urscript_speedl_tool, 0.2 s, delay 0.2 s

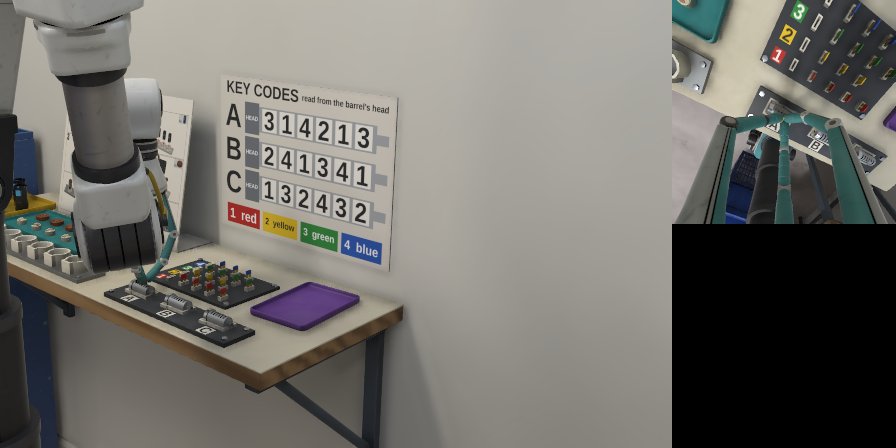R -310 482 1289, 0 100 0, 76 0 -65, 1, tips 0 -8 200, 5 4 200, -6 4 199. Camera 524, 1 28 96, 100 -3 0

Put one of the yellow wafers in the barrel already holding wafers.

speedl(in_tool([0.035, 0.006, -0.021, 0.00, 0.00, 0.00]), a=5)
rq_move(238)
set_thumb([0.000, -0.020, 0.000])
set_index([0.025, 0.014, 0.000])
set_middle([-0.020, 0.009, 0.000])
